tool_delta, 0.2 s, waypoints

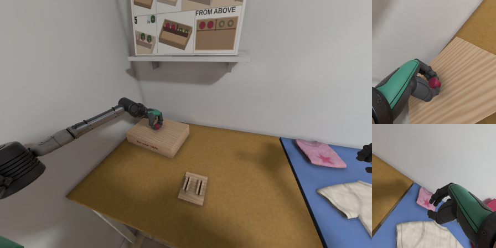R 508 319 220, 7 95 32, 28 -32 90, 16, tips 15 31 124, 23 62 125, 6 62 125, -10 40 66, -22 39 60. L -175 406 550, -3 99 13, -54 10 -84, 12, tips 13 -30 123, 22 -58 125, 5 -56 125, -11 -43 56, -22 -42 51. Base. Head 14 26. Camera 490, -2 58 81, 100 4 0

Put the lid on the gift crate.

R500500500500500500501t500500500m500501500r500500500l500500500 L500500504500500500488t502477493i498518492m501511494r500500500l501501501 B500500500
